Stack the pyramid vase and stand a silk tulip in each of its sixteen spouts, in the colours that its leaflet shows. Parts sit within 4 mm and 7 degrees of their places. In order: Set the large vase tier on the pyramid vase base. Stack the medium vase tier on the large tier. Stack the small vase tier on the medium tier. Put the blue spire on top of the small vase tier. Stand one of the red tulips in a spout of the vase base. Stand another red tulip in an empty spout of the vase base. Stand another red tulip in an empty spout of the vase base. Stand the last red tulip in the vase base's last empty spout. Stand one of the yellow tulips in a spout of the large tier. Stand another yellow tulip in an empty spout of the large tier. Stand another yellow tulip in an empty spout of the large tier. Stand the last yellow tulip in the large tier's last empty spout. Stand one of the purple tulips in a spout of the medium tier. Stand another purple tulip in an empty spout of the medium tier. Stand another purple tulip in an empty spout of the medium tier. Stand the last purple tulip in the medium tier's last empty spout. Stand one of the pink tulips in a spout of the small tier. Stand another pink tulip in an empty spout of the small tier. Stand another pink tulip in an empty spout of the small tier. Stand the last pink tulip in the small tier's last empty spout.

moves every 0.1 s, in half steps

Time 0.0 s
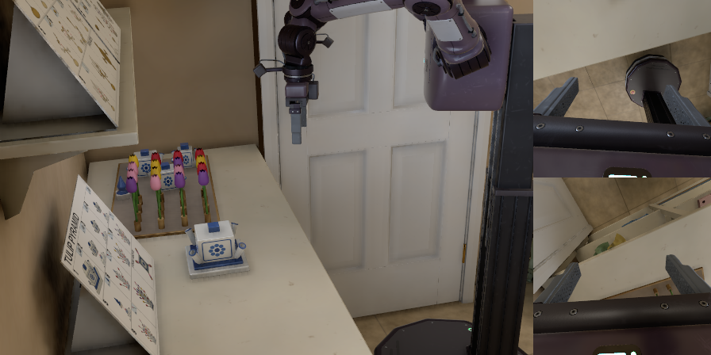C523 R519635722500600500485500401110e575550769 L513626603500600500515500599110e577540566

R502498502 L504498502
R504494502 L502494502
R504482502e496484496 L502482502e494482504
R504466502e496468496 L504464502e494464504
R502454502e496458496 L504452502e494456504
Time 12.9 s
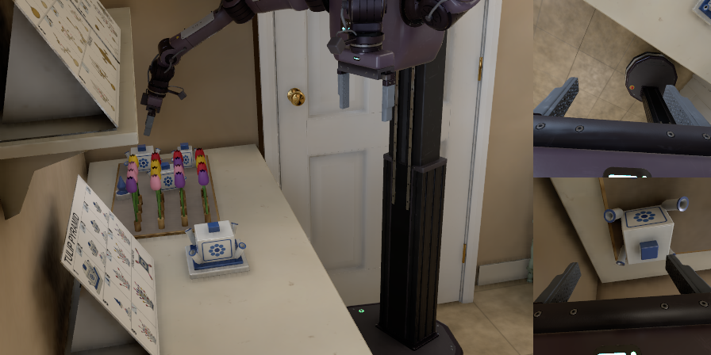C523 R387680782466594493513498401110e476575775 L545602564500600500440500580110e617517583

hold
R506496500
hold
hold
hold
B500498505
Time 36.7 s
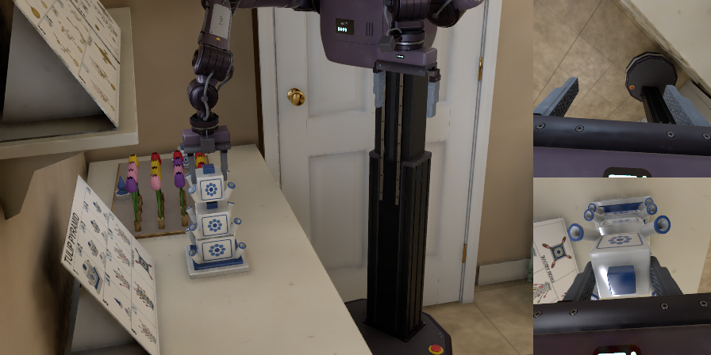C523 R458656610499600500598501520064e469555679 L566602566500600500426500567110e633517598

R502508506
R502518508500498498500
R500522508
R498520504
R500518504
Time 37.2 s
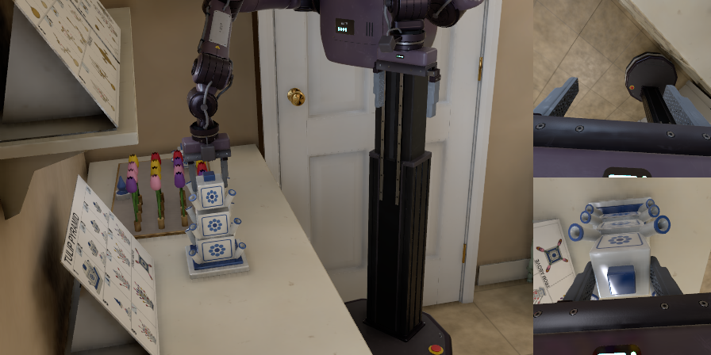C523 R458661611500600500598500521064e470558678 L566602566500600500426500567110e633517598

R502512504
R502504504
hold
R500498506
hold
R500500506500500500518
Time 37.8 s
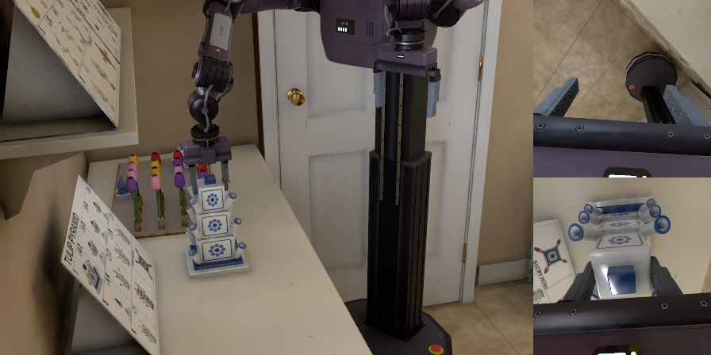C523 R458663610500600500598500521064e470560678 L566602566500600500426500567110e633517598

hold
hold
hold
hold
hold
R502496504
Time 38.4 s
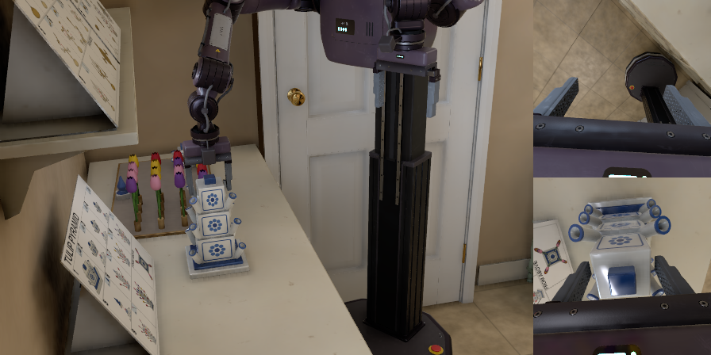C523 R458663611500600500598500521082e470560678 L566602566500600500426500567110e633517598

R502482504
R500464504
R500438506
R500418510
R501418518
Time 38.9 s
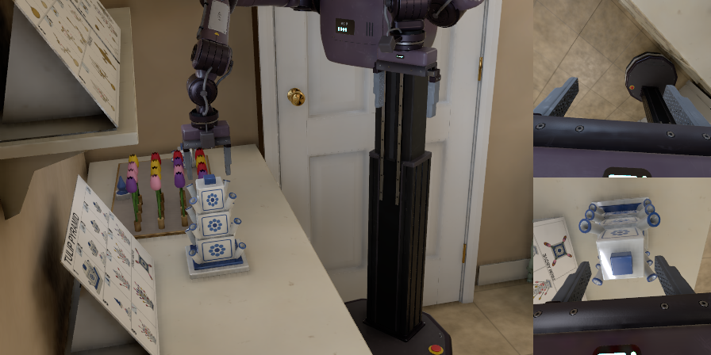C523 R458650611500600500598500521082e468552681 L566602566500600500426500567110e633517598

R501430532e487454528
R494448554e477460543
R486466576502494500500e470468557
R479482601508468500500
R474494619512442500500
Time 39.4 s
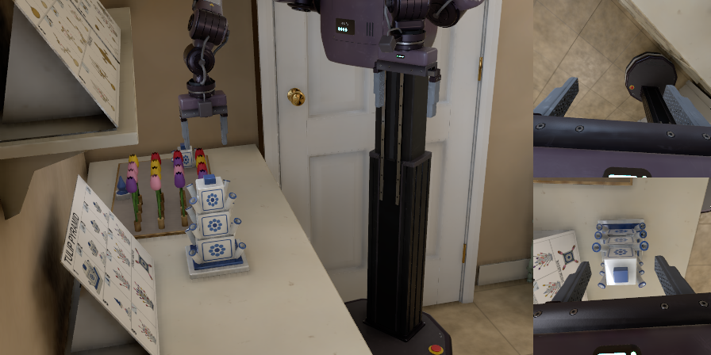C523 R455638628499600502595500531082e460541696 L566602566500600500426500567110e633517598

R472504623514430498500
R470510619516426496500
R470514615516428496500
R469516613516428494500e486500552
R469518613518428491500
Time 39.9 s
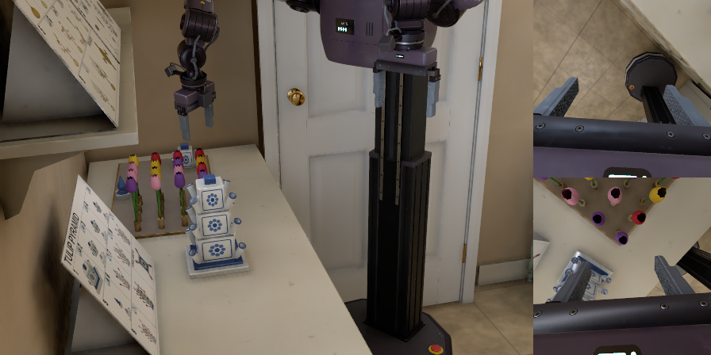C523 R447641660498599515553489584082e455536715 L566602566500600500426500567110e633517598

R470520615518428489500e488512552
R469522613518428485500e490516552
R469524613517428483500e492518552
R471524611517430483500e494518550
R471526611517430481500e495520548
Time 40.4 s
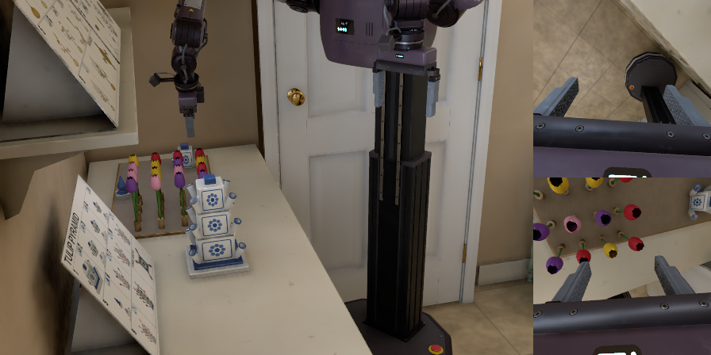C523 R438648691496596529486471595082e452540732 L566602566500600500426500567110e633517598

R471528609517430479500e496530550
R471532609517432477500e497532546
R473536609517432475500e501530548
R473536609519432475500e503536548
R475540609519432473500e503542542
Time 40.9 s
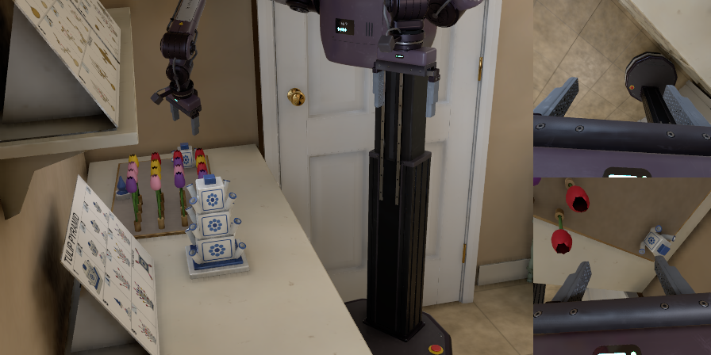C523 R430657721494591541426468559082e453549747 L566602566500600500426500567110e633517598

R477544607519434471500e505538538
R477548605519436469500e507540536
R479554603519436467500e507546532
R483560599519440467500e507548522 Le494500498
R485562591515450472500e506546514 Le494500498
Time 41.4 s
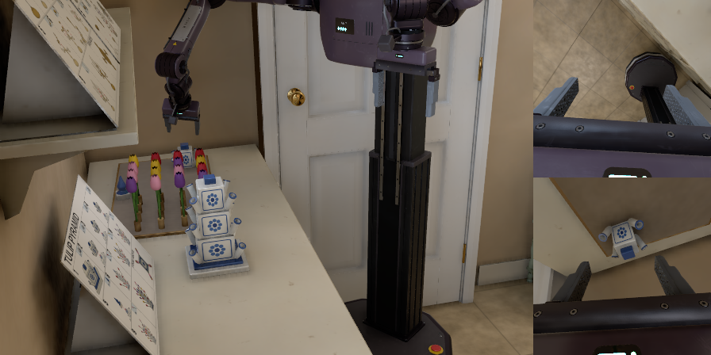C523 R423672750492584553400491500082e455561758 L566602567500600500426500567110e633517598

R490556570509468482500e506538510
R495544548504486492500e504530504
R499528526e502516502
R500514512e500510498
R502504504e500506498
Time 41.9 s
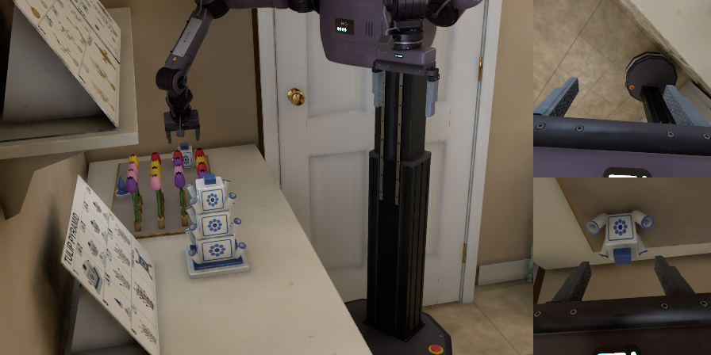C523 R421683762492583556401500485082e456568760 L566602567500600500426500567110e632517598

R502500500
hold
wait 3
R504498498
R506498496
hold
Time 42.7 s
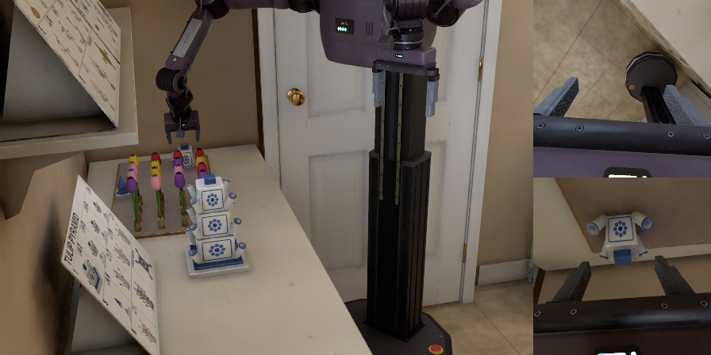C523 R421684762492583556401500485082e456568760 L566602567500600500426500567110e632517598

hold
R502510508
R500524516e500518494
R499538526500498500500e502526496
R497550534e500530488
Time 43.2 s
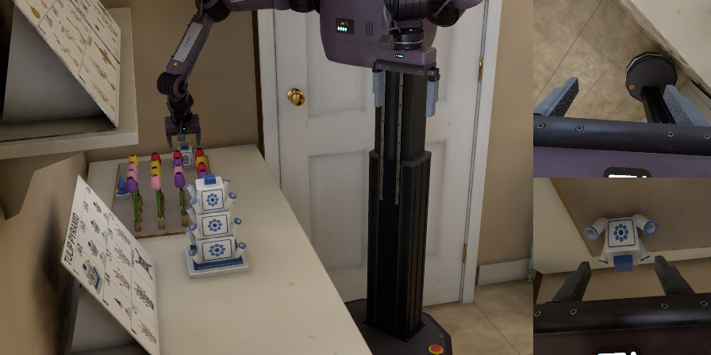C523 R421689765491583556401500484082e456572759 L566602566500600500426500567110e632517598

R495552534e500532484
R497546530500500502460e499528482
R501530520
R500514510
hold
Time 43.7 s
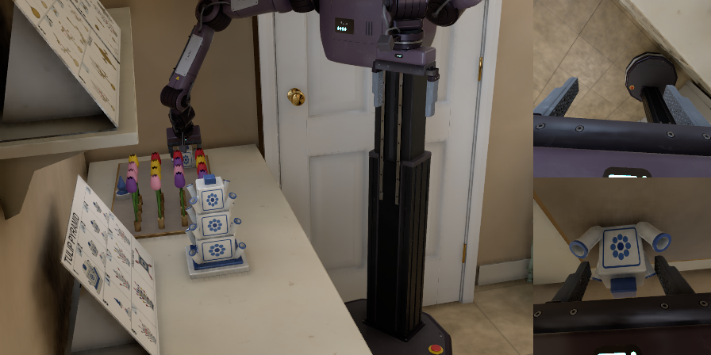C523 R420700772491582556401500484080e456578756 L565602566500600500426500567110e632517598

R504498502
hold
hold
hold
hold
R502484500
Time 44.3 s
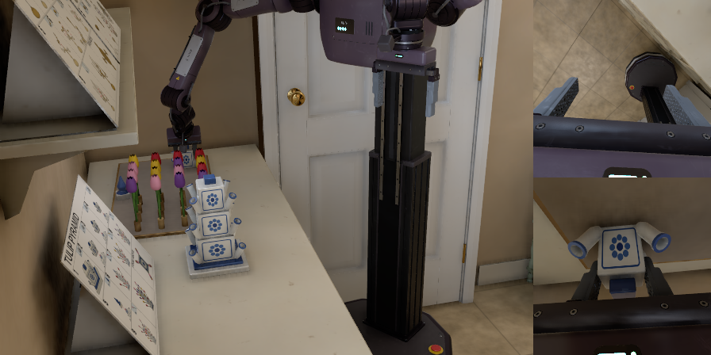C523 R420700772491582556401500484050e456578756 L566602566500600500426500567110e632517598

R502468500
R498456498
R496450490
R487444470500500502500
R480440451498500504500
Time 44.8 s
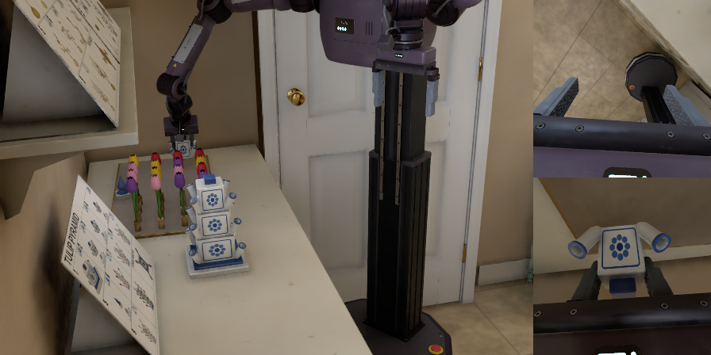C523 R418688769490583555401499484050e458572761 L566602567500600500426500567110e632517598

R478432427498498504500
R483426408498492502500
R491424398494476498500
R497424394490462496500
R505426394488452496500
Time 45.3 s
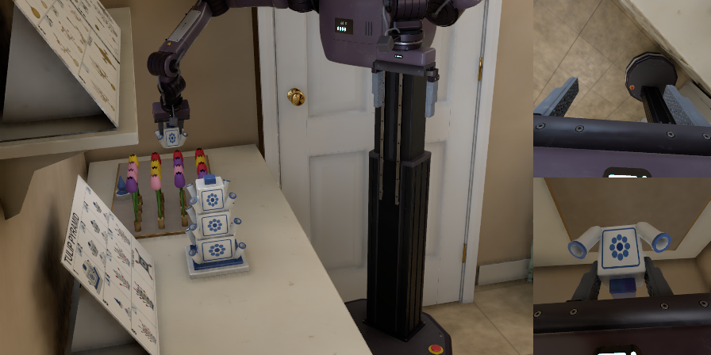C523 R413669743481586548406497467050e457566762 L565602566500600500426500567110e632517598

R511430394490448496500
R515432391492446498500
R519434389494444498500
R525438387496442500500
R529440387496442504500e485478470
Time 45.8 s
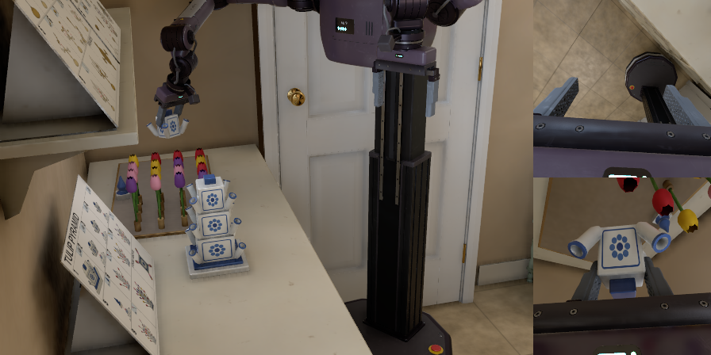C523 R417651713463589526435495424050e457563762 L566602566500600500426500567110e632517598

R533440389498444506500e481470459
R537442389500446506500e480464447
R543448389502448508500e480450431
R545448387502452510500e483438418
R549452386502454510500e491432406
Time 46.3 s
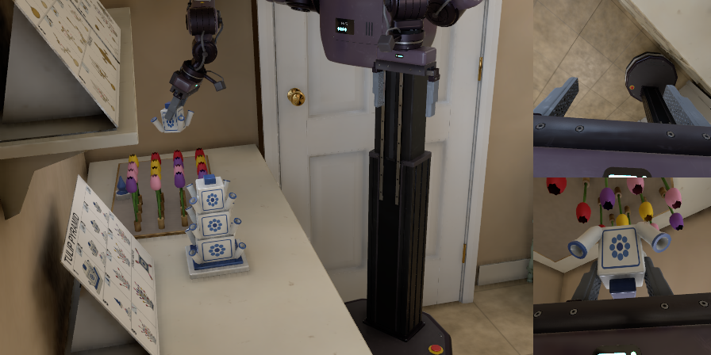C523 R427636681449586503482493402050e452550746 L566602566500600500426500567110e633517598

R551456388504456512500e499434398
R555460390504462512500e509438390
R559466390504466510500e518448383
R561474392504476506500e530450379
R563480392502484502500e546452375
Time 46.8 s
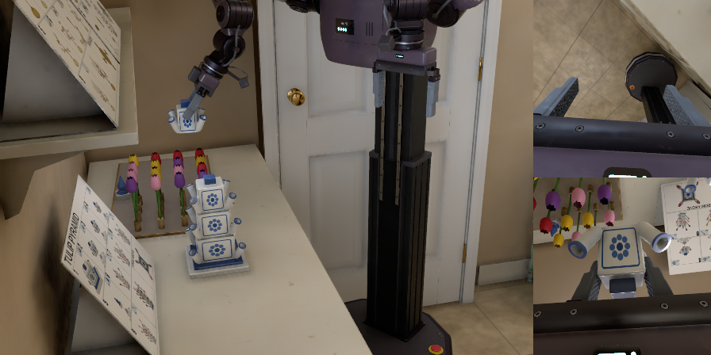C523 R442626650443581489516498401050e456534716 L566602566500600500426500567110e633517598

R565488394e556466376
R567498396500496498500e564482380
R567510402502498498500e567496390
R563520412e561518402
R552530430500500498500e546532425
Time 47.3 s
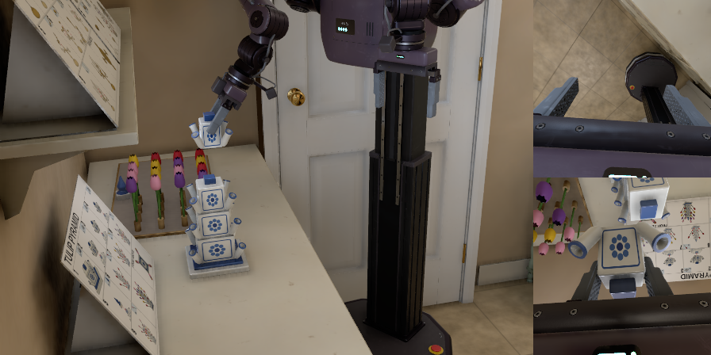C523 R460628621443582488520500402050e473530685 L566602566500600500426500567110e633517598

R539534451
R523536471500498498500
R514536484
R506526494
R504516500
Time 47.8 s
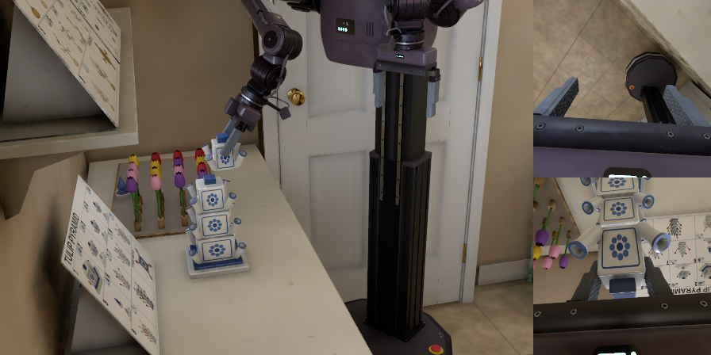C523 R466638612445583488521500402050e479538675 L566602566500600500426500567110e633517598

hold
hold
hold
hold
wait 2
R498498506
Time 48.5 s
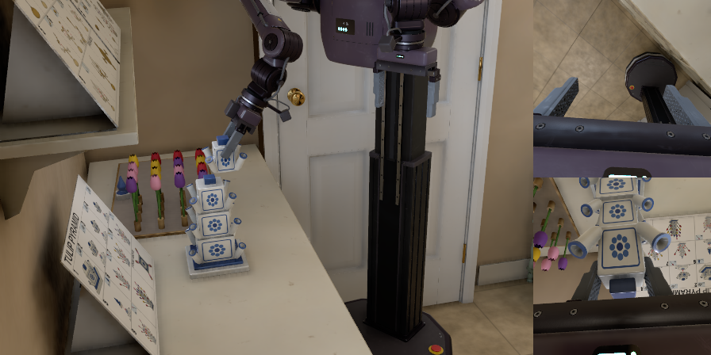C523 R467639612445583488521500402050e479538674 L566602566500600500426500567110e633517598

R496498508
hold
hold
hold
R490498500
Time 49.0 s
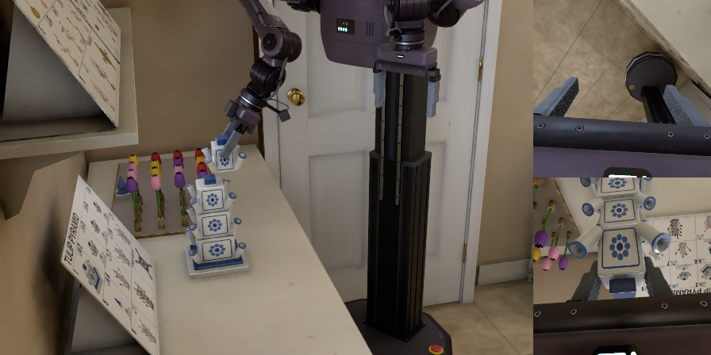C523 R466639612445583488521500402050e479538675 L566602566500600500426500567110e633517598

R476500499
R464504497
R462506497
R470506499500500498500
R482506501
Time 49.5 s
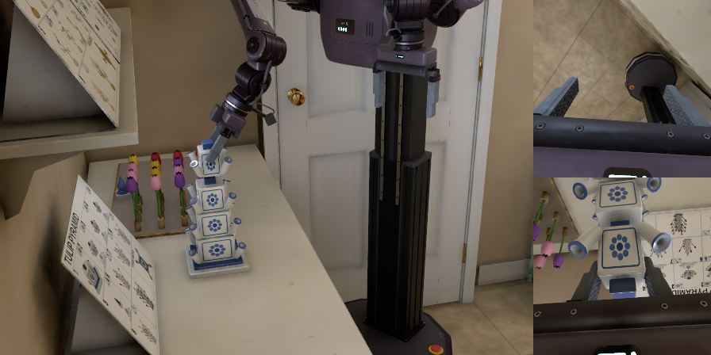C523 R457641611446583488520500402050e476540676 L566602566500600500426500567110e633517598

R492512502
R500516502
R502516502
R500516504
R500514504
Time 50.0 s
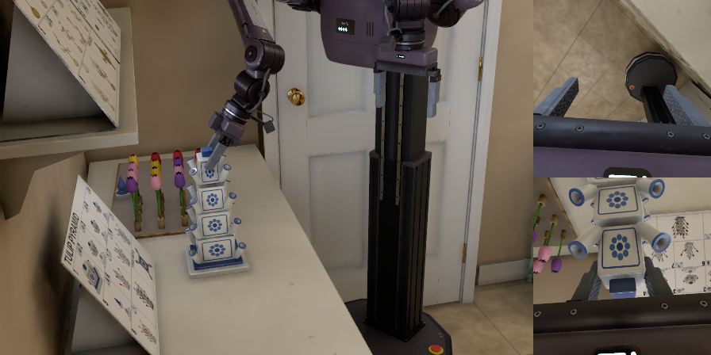C523 R457646610445583488521500402050e476543675 L566602566500600500426500567110e633517598

R500510504
hold
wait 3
R500500504500500500518
hold
hold
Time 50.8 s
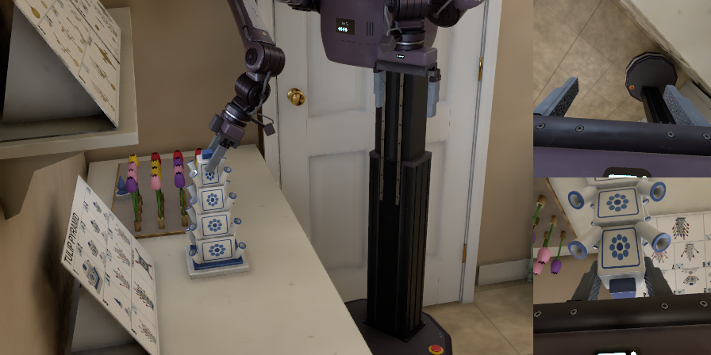C523 R457646610445583488521500402050e476544675 L566602566500600500426500567110e633517598

hold
hold
hold
hold
hold
R500490504
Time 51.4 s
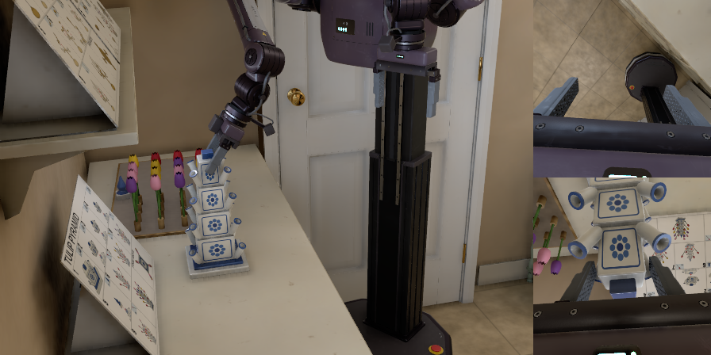C523 R457647610445583488521500402068e476544675 L566602566500600500426500567110e633517598

R500474504
R500448504498500500500
R500418506
R494398514498500504500
R487394524496500510500
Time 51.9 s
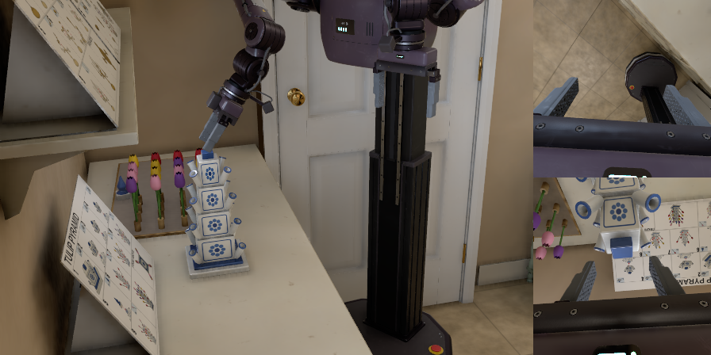C523 R456630611444582487521499402068e475533680 L566602566500600500426500567110e633517598

R475404541486512508500
R466420559472532503500
R458442575460546499500
R455458583454554495500e462482581
R453472588452558491504e467484585
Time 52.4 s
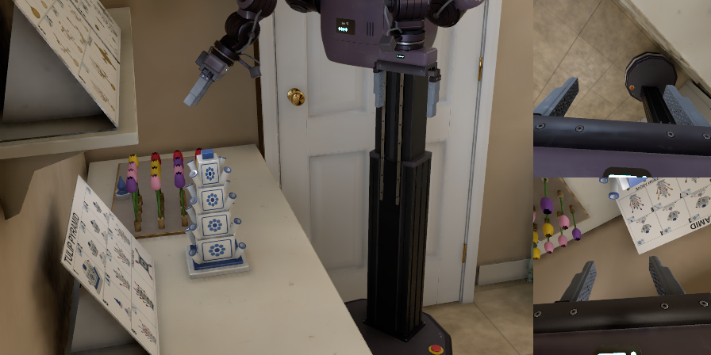C523 R447610628438576483490471405068e467522700 L566602566500600500426500567110e633517598

R453482589452558489500e465496591
R453490591452556487500e463512599
R453498593452556485500
R453502593454556485500
R453506589456554485500
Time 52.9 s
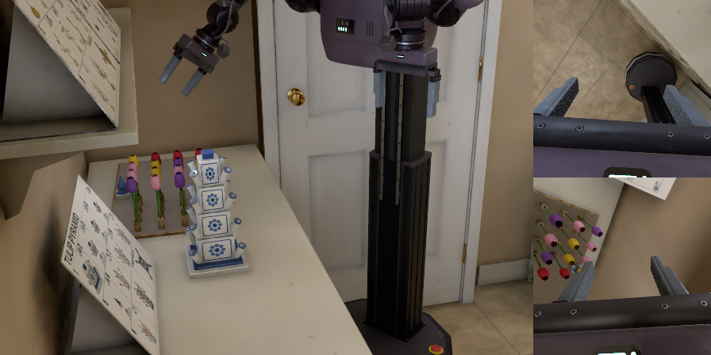C523 R434608652438576482441439447072e458526730 L566602566500600500426500567110e633517598

R458506577462548487500
R470508563472538489500
R481504543482526493500
R489502522490514496500
R496500510496506498500
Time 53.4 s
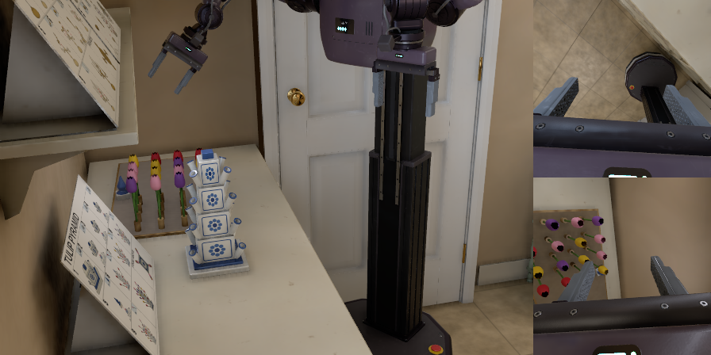C523 R425610667439577482424437484072e457536749 L566602567500600500426500567110e633517598

R500500504498502500500
R502498502
hold
hold
hold
hold
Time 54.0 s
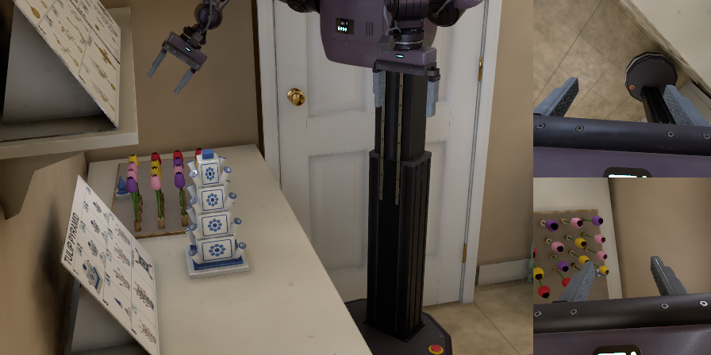C523 R425610667439577482424437486072e457536750 L566602566500600500426500567110e633517598

R504498500
hold
R504500502
hold
hold
B500500501
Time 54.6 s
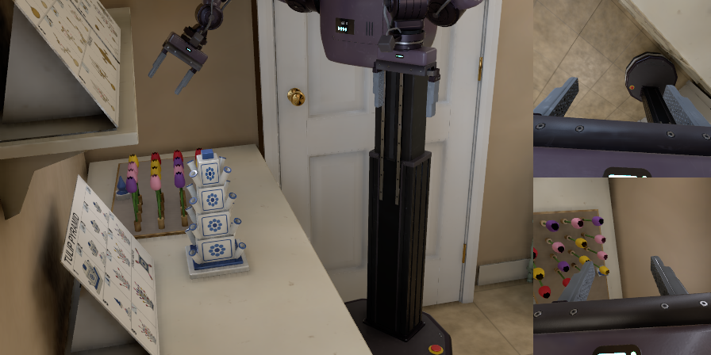C523 R426610667439577482424437485072e457536750 L566602566500600500426500567110e633517598

B500500511
B500500528
B500500544
B500500552
B500500551
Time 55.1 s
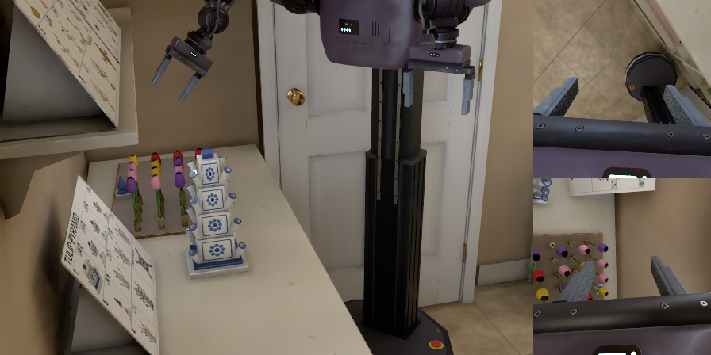C523 R432610646442577474427437475072e452536735 L585602566500600500417500556110e645517605

B500500541
B500500523
hold
hold
hold
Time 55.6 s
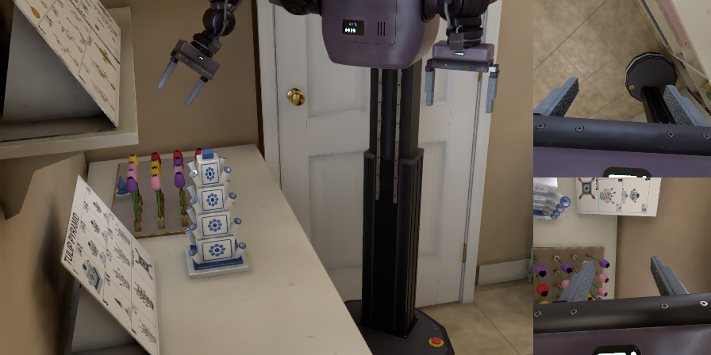C523 R436610638444577470428437471072e450536725 L593602567500600500414500551110e653517611

hold
hold
hold
hold
hold
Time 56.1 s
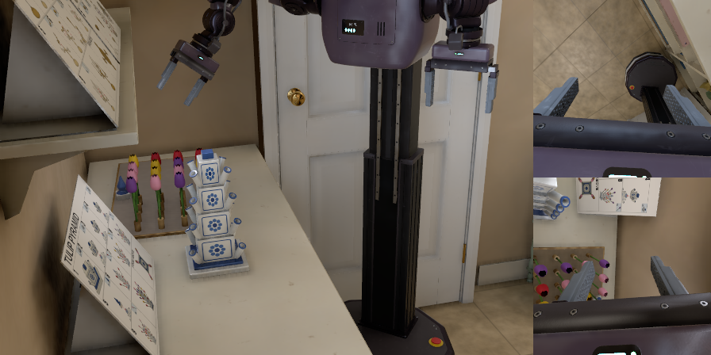C523 R436610638444577470428437471072e450536725 L594602566500600500414500551110e653517611

hold
hold
R500502502 L500502502
R502510502e500510494 L502510502e494510496
R502522502e500524496 L502524502e494524498
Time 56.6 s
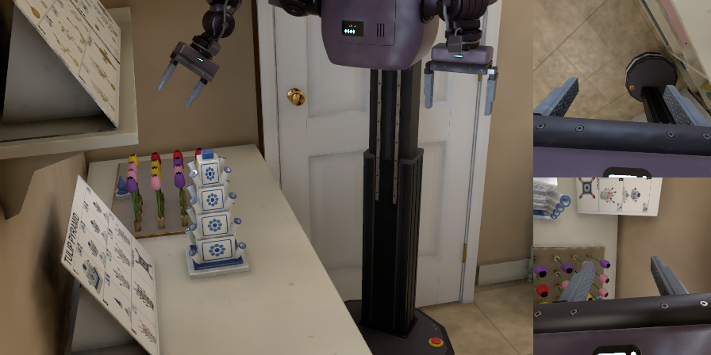C523 R436612638444577470428437471072e450537725 L593604567500600500414500551110e653518611

R502534502e500536496 L502536502e494536498
R502544502e500542494 L502544502e494542496
R500550502e498544494 L502550502e496546494
R500548502e498542494 L500548504e496544494
R502538502e500538496 L500538504e494538496
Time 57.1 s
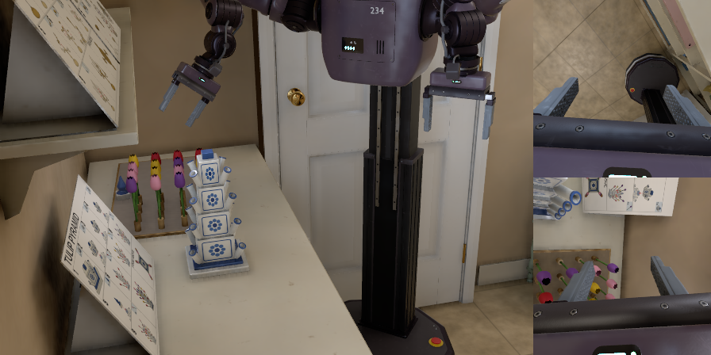C523 R436625638444577470428437471072e450549724 L593617567500600500414500551110e653530610

R502536504e500538496 L502534502e494536498
R502536504e500538496 L502536502e494538498
R502538502e500540496 L502538502e494540496
R502538502e500540494 L502538502e494540496
R500538502e500538496 L502538502e494538498
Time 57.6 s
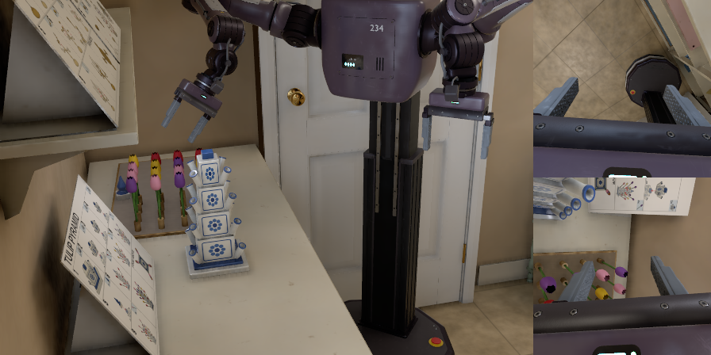C523 R436636638444577470428437471072e450560724 L593628567500600500414500551110e653541610

R500538502e500538496 L500540502e494540498
R500540502e500540496 L500540504e494542496
R502540502e500540496 L502538504e494540496
R502538502e500540496 L502538502e494538498
R502530502e500538498 L502532502e494538500
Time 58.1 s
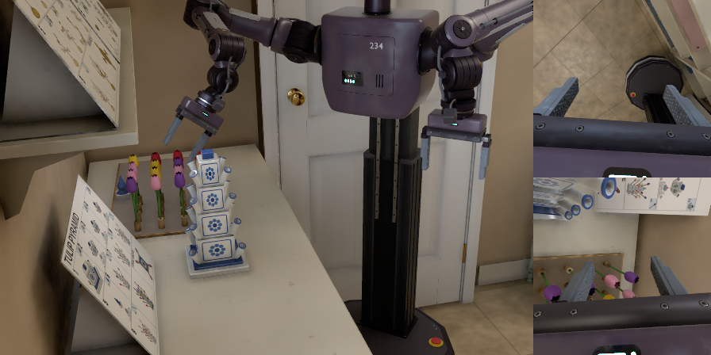C523 R436647638444577470428437471072e450571724 L593639567500600500414500551110e653552611

R500518502e502528498 L502520502e494528500
Le494512498
R502500504
hold
hold
hold
